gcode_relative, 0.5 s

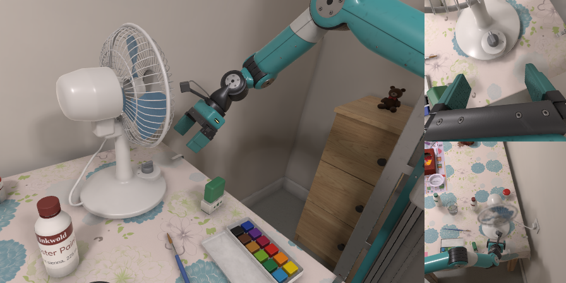R 396 -660 874, 65 -19 -73, -28 -96 0, 94. Camera 788 -164 1199, -62 -63 -46, -75 66 10

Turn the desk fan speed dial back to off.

M2
